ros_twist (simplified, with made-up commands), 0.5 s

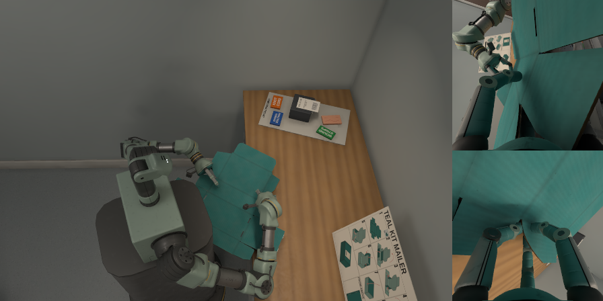R 495 35 888, 22 60 -77, 57 56 60, 12, tips 0 -14 147, 12 7 147, -12 7 146. L 322 165 887, 30 -92 -26, -73 -5 -68, 5, tips 0 5 147, 17 -10 145, -6 -5 147. Base. Camera 67 -612 2356, 20 53 -82, 93 -36 0

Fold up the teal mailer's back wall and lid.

right_twist: {linear: {x: 0.026, y: -0.021, z: 0.010}, angular: {x: 0.21, y: 0.05, z: -0.09}}
right_gripper: {position: 0.011}
right_thumb: {thumb_x: 0.000, thumb_y: 0.000, thumb_z: 0.000}
right_index: {index_x: 0.000, index_y: 0.000, index_z: 0.000}
right_middle: {middle_x: 0.000, middle_y: 0.000, middle_z: 0.000}
left_twist: {linear: {x: 0.040, y: -0.005, z: 0.046}, angular: {x: 0.21, y: 0.05, z: -0.10}}
left_gripper: {position: 0.029}
left_thumb: {thumb_x: 0.000, thumb_y: -0.032, thumb_z: -0.027}
left_index: {index_x: -0.036, index_y: 0.021, index_z: -0.030}
left_middle: {middle_x: 0.037, middle_y: 0.020, middle_z: -0.044}
cmd_vel: {linear: {x: 0.000, y: 0.000}, angular: {z: 0.000}}
